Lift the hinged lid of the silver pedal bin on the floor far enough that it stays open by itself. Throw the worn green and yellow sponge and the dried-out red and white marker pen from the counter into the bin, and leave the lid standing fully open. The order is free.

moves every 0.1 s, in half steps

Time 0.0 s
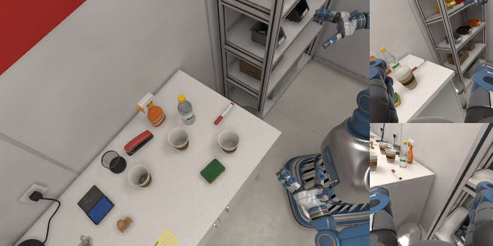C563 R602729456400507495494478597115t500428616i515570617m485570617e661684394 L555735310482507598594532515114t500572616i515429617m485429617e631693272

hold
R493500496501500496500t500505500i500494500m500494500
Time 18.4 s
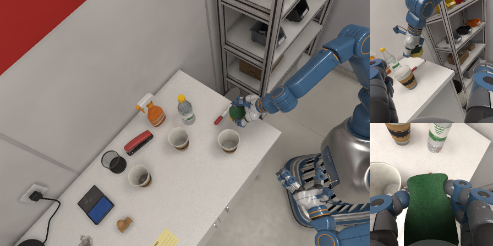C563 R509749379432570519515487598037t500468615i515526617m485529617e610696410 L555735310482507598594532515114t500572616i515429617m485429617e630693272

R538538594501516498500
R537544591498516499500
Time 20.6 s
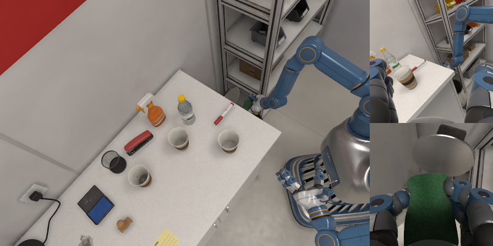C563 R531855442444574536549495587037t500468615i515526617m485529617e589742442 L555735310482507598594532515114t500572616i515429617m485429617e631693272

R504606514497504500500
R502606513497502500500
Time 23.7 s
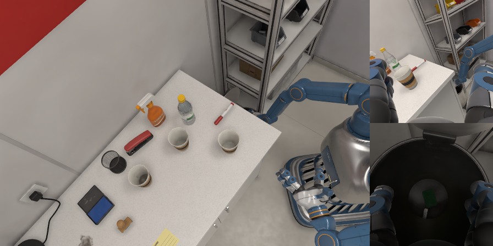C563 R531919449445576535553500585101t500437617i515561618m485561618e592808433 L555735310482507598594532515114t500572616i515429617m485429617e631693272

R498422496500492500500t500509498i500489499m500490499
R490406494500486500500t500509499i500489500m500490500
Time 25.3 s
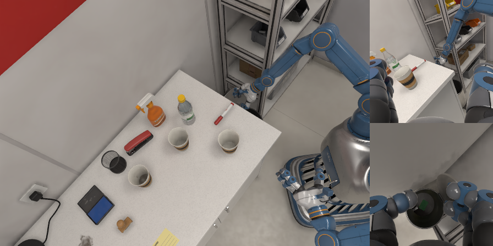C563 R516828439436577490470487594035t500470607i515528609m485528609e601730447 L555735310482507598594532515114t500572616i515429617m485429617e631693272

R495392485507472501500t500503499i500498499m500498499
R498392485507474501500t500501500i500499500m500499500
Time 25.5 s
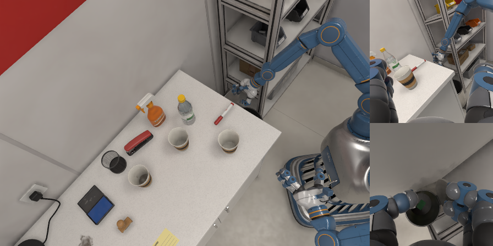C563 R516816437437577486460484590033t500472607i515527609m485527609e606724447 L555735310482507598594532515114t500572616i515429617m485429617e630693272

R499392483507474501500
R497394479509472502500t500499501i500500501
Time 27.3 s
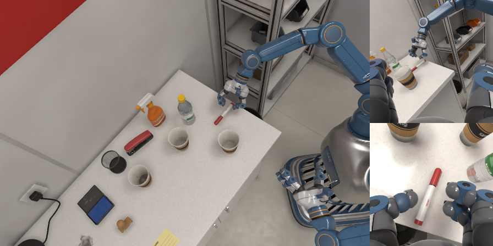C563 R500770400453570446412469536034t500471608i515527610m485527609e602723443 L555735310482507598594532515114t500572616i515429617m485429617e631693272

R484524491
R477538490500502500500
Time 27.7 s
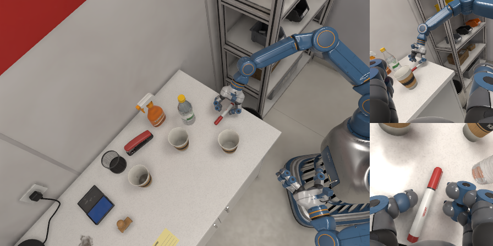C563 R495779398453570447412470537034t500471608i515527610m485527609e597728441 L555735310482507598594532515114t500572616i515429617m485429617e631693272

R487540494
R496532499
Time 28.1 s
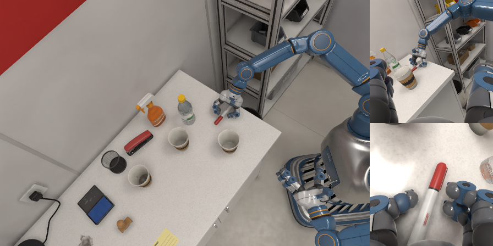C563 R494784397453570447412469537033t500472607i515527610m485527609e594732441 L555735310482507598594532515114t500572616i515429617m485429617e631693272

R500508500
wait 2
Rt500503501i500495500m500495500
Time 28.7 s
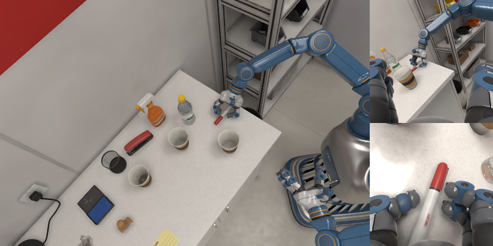C563 R494785397453570447412470537027t500475607i515525610m485525609e594732441 L555735310482507598594532515114t500572616i515429617m485429617e631693272

Rt500504501i500494500m500495500
Rt500504501i500494500m500495500
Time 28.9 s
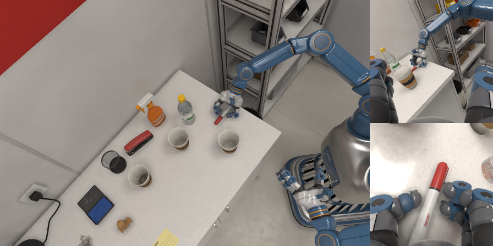C563 R494785397453570447412470537022t500477607i515522610m485522609e594732441 L555735310482507598594532515114t500572616i515429617m485429617e631693272

Rt500504501i500494500m500495500
Rt500504501i500494500m500495500
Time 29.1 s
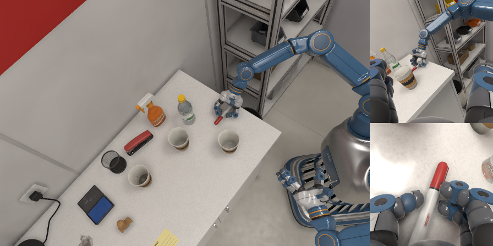C563 R494785397453571447412470537016t500480607i515518610m485519610e594732441 L555735310482507598594532515114t500572616i515429617m485429617e631693272

Rt500504501i500494500m500495500
Rt500505500i500495500m500495500
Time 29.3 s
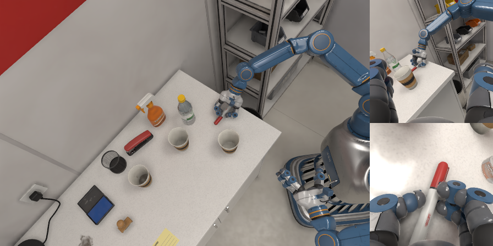C563 R494785397453570447412470537012t500482608i515515610m485517610e594732441 L555735310482507598594532515114t500572616i515429617m485429617e631693272

Rt500502500i500498499m500497500
Rt500502498i500498498m499498498
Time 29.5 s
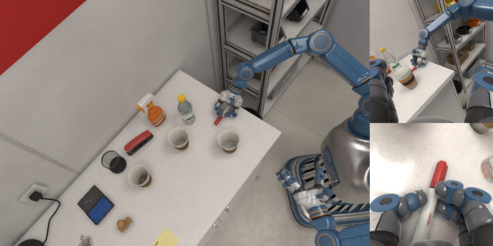C563 R494785398453570447412469537008t500484608i515513610m485516610e594732441 L555735310482507598594532515114t500572616i515429617m485429617e631693272

R501502498t500503497i500497497m499496497
Rt500504496i500496497m499495496
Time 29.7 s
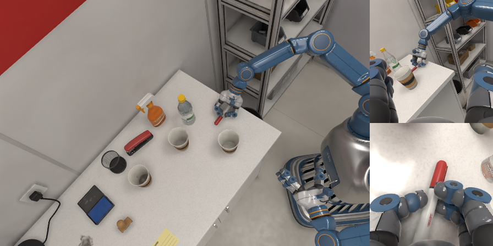C563 R494785398453570447412469537007t500484607i515512609m485517610e594732441 L555735310482507598594532515114t500572616i515429617m485429617e631693272

Ri500497498
Rm499494497
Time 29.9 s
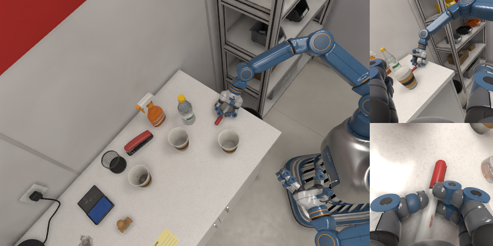C563 R494785397453570447412469537005t500485606i515510607m485517610e594732441 L555735310482507598594532515114t500572616i515429617m485429617e631693272

Rt500502499
hold
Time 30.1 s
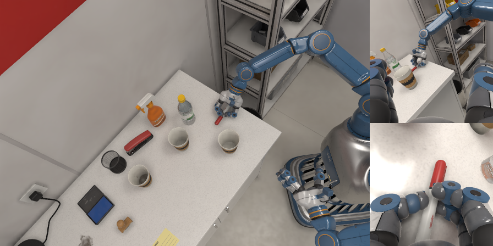C563 R494785397453570447412469537005t500486606i515510607m485516610e594732441 L555735310482507598594532515114t500572616i515429617m485429617e631693272

hold
R502484501m500494496
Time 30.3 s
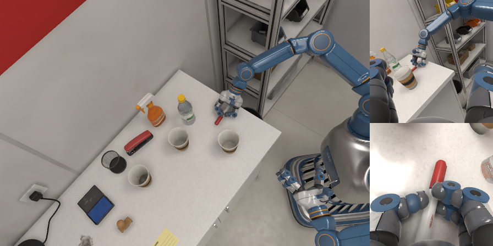C563 R494785397453570447412469537005t500485606i515509607m485516610e594732441 L555735310482507598594532515114t500572616i515429617m485429617e631693272

R503464503498502499500
R511446515497510500500t500501500m501495497e522474506
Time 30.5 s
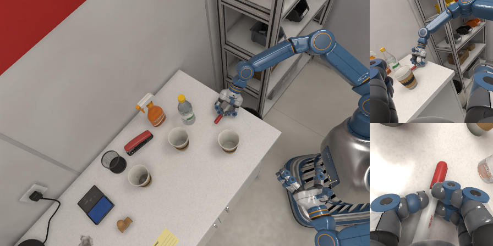C563 R494782398453570447413470538004t500486606i515509607m484516610e595730441 L555735310482507598594532515114t500572616i515429617m485429617e631693272

R519444530496518499500t500500501i500501501m502496498
R529462546491526498500t500499501i500502501m502497498
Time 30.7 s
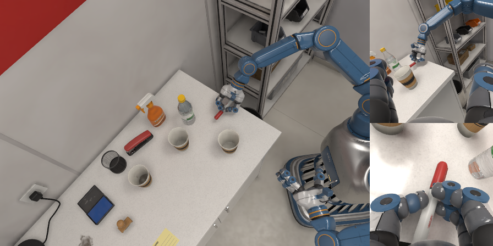C563 R496776401449570449415471544005t500485607i515509607m484516610e599726442 L555735310482507598594532515114t500572616i515429617m485429617e631693272

R534484556490532499500
R537494561490534499500t500501500i500501501
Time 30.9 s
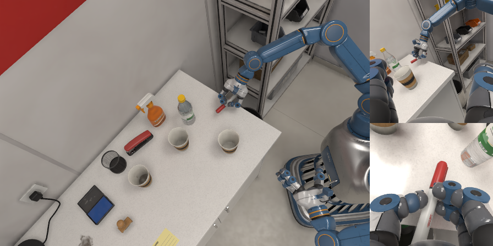C563 R500774407444568453421473555007t500484607i515511608m484516610e605722444 L555735310482507598594532515114t500572616i515429617m485429617e631693272

R537496561489534498500
R538500560489534498500
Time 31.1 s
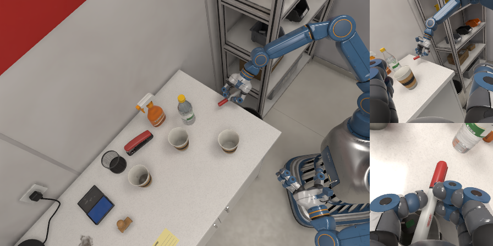C563 R504773414438567458429476566007t500484608i515511608m485516610e612718446 L555735310482507598594532515114t500572616i515429617m485429617e631693272

R538506560489534498500
R537518558490534496500
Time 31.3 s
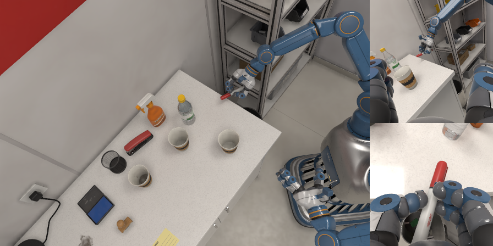C563 R508774420434565464438480576007t500484608i515511608m485516610e618715447 L555735310482507598594532515114t500572616i515429617m485429617e631693272

R538532557490534496500
R539550555489534498500
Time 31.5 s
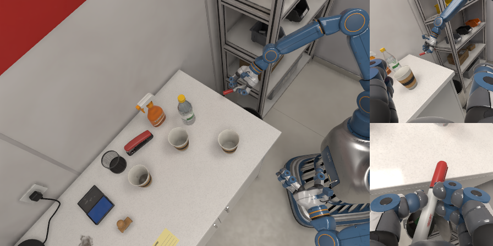C563 R512777427430565470449484584007t500484608i515511608m485516610e622713447 L555735310482507598594532515114t500572616i515429617m485429617e631693272

R539566555490534496500
R537582548490530496500
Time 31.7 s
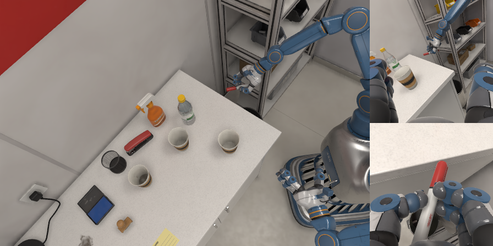C563 R516784433427565477460488591007t500484608i515511608m485516610e624713448 L555735310482507598594532515114t500572616i515429617m485429617e631693272

R532592539490526496500
R529600533491522495500
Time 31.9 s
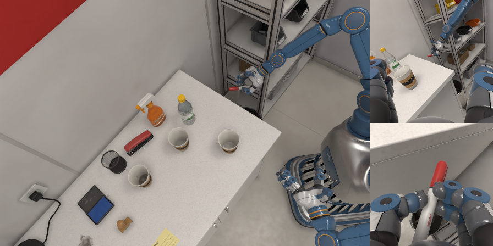C563 R520795437426565481469492595007t500484608i515511608m485516610e625716452 L555735310482507598594532515114t500572616i515429617m485429617e631693272

R526600528493520496500
R523602523493520496500m501496497
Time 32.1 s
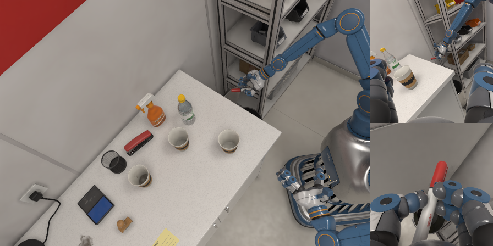C563 R523806440426565485477495597007t500484608i515511608m485516610e623722455 L555735310482507598594532515114t500572616i515429617m485429617e631693272

R521602521494520495500
R518604519495520496500i500499500
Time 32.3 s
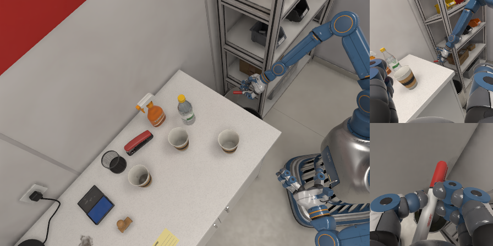C563 R525817443426566489484498599007t500484608i515511608m485516610e621728458 L555735310482507598594532515114t500572616i515429617m485429617e631693272

R517604517495522496500t500502499m502495496
R515604516497522495500i500498499
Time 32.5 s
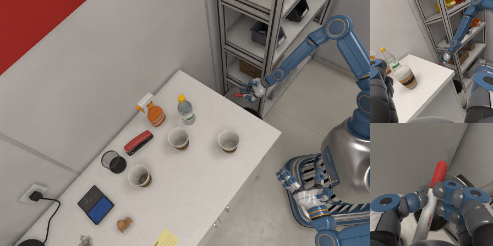C563 R527829445426567494492500600006t500484608i515511608m485516610e619736461 L555735310482507598594532515114t500572616i515429617m485429617e631693272

R512604513497524495500t500503499m502494496
R511606509498526496500t500503498
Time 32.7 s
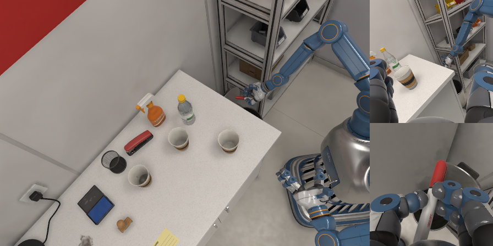C563 R528841446427569500501502600006t500485608i515510608m485516610e615744462 L555735310482507598594532515114t500572616i515429617m485429617e631693272

R511606509498526496500t500504498i500498499m501493496e463578500
R509606508500526494500m501493495e463580494
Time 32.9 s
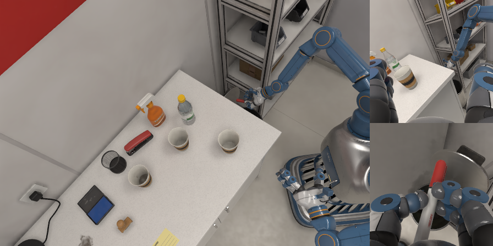C563 R529853447429570506511503599005t500485607i515509608m485516610e612753463 L555735310482507598594532515114t500572616i515429617m485429617e631693272

R507606504500526494500e462588488
R509606502500528494500e466590484 Le501500498
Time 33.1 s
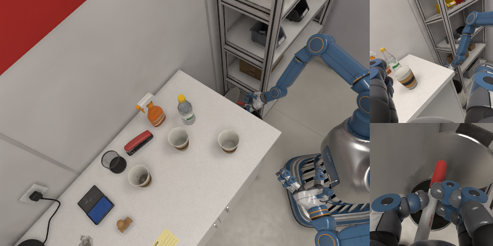C563 R530864448431571513521502598004t500486607i515508607m484516610e608763462 L555735310482507598594532515114t500572616i515429617m485429617e631693272

R507606504500528494500e469592478
R506606502501528493500e476594473
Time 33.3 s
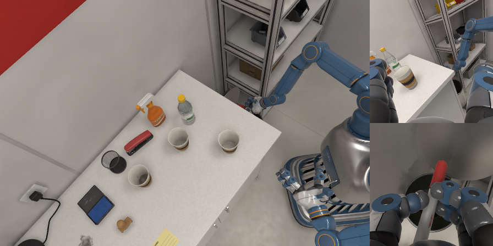C563 R531876448434573520531502595003t500486607i515508607m484516610e604773459 L555735310482507598594532515114t500572616i515429617m485429617e631693271

R506604502501528493500e476594466
R505602504501524496500e480590462
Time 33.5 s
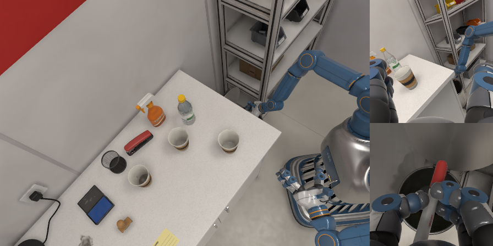C563 R531888449439575527541501591003t500486607i515508607m484516610e602784456 L555735310482507598594532515114t500572616i515429617m485429617e631693271

R502600504500520497500
R499596504500516497500t500502499m503492494
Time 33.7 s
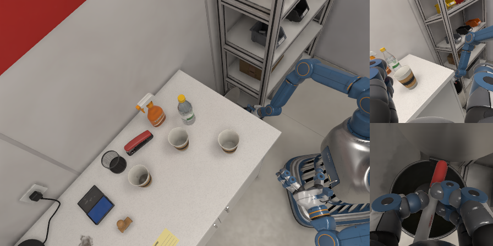C563 R531900449442575532548500588003t500486607i515508607m484516610e600794451 L555735310482507598594532515114t500572616i515429617m485429617e631693271

R498590506500512497500
R496582507
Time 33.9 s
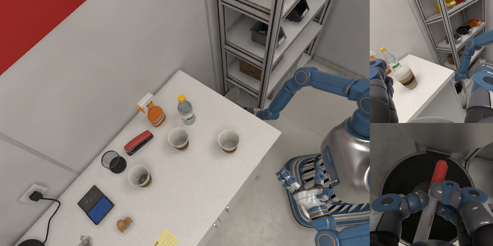C563 R531910450445576534552500585003t500486607i515508607m484516610e599803445 L555735310482507598594532515114t500572616i515429617m485429617e631693271

R495574506500502500500
R495558503
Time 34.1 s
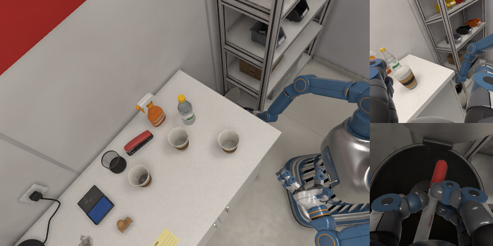C563 R531918450445576535553500585003t500486607i515508607m485516610e600811440 L555735310482507598594532515114t500572616i515429617m485429617e631693271

R497538503
R497518503
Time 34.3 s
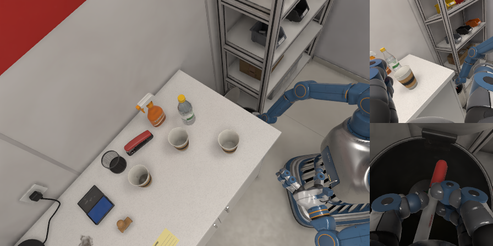C563 R530923451445576535553500585003t500486607i515508607m485516610e600816435 L555735310482507598594532515114t500572616i515429617m485429617e631693271

R499504502t500501500i500500501
Rt500500501i500501502m502494496
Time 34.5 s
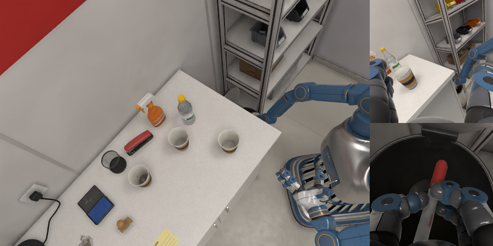C563 R530924451445576535553500585004t500486607i515508607m485516610e600817434 L555735310482507598594532515114t500572616i515429617m485429617e631693271

Ri500502502m502495497
Ri500501501m501496498
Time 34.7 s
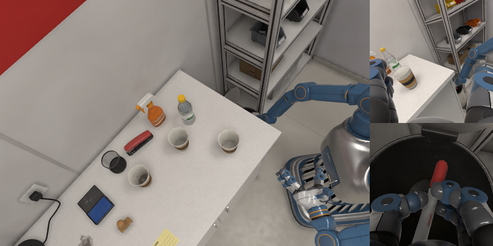C563 R530924451445576535553500585005t500485608i515509608m485516610e600816435 L555735310482507598594532515114t500572616i515429617m485429617e631693271

R500498500t500501499i500500499m500499499
R500496500t500500499i500500498m500501500
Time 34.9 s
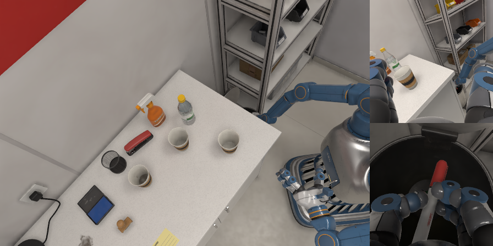C563 R530924451445576535553500585005t500485609i515509608m485516610e600816435 L555735310482507598594532515114t500572616i515429617m485429617e631693271

R500494500t500499499i500501499
R500492500t500498499i500503499m500502499
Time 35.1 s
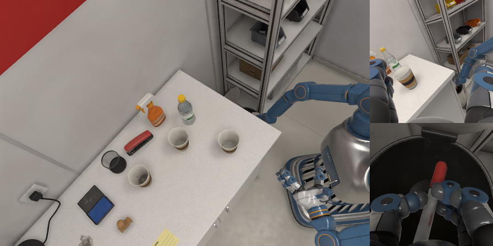C563 R530923451445576535553500585006t500484608i515509607m485517610e600816435 L555735310482507598594532515114t500572616i515429617m485429617e631693271

R500480500t500497499i500503500m500503499
R500466500t500494500i500509501m500506499
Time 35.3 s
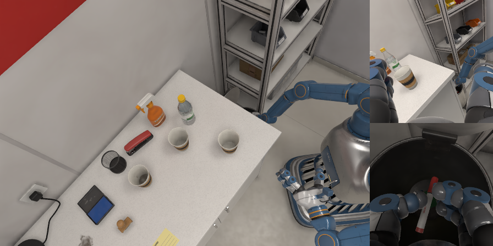C563 R530921451445576535553500585009t500483607i515510607m485518610e600814437 L555735310482507598594532515114t500572616i515429617m485429617e631693271

R501444498t500489500i500515502m500511500
R504424498t500485501i500518502m500514500
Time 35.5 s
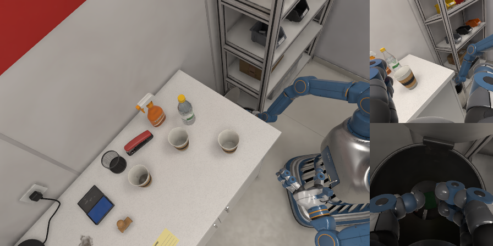C563 R530916451445576535553500585018t500479607i515516608m485522609e599808441 L555735310482507598594532515114t500572616i515429617m485429617e631693271

R508408494t500482503i500520504m500518504
R513400488t500482506i500520506m500519507
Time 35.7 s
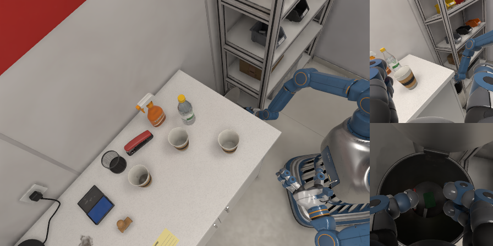C563 R531906450445576535553500585037t500469609i515527609m485531610e599799447 L555735310482507598594532515114t500572616i515429617m485429617e631693271

R519396485t500481507i500522508m500518506
R523396480t500482505i500522506m500517504e511412539
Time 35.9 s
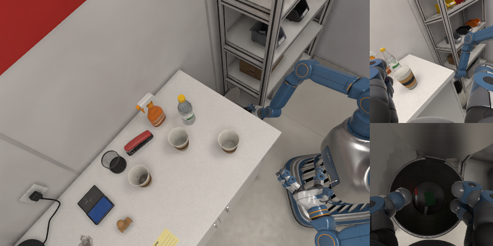C563 R533894448445576535553500585059t500458613i515539614m485542615e599788452 L555735310482507598594532515114t500572616i515429617m485429617e631693271

R525398477t500486503i500515503m500513502
R525400477t500490501i500510501m500509501
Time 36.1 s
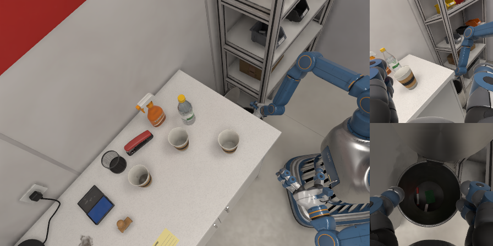C563 R536883446445576535553500585079t500449616i515550617m485551617e601779456 L555735310482507598594532515114t500572616i515429617m485429617e631693271

R524410479
R521422482
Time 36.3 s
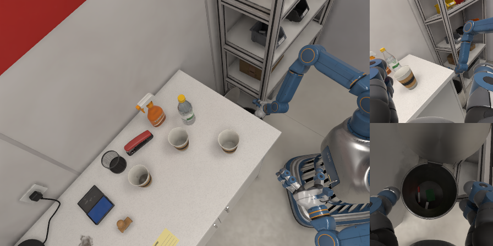C563 R539873443445576535553500585087t500444616i515554618m485555617e602770458 L555735310482507598594532515114t500572616i515429617m485429617e631693271

R516442485
R509462489
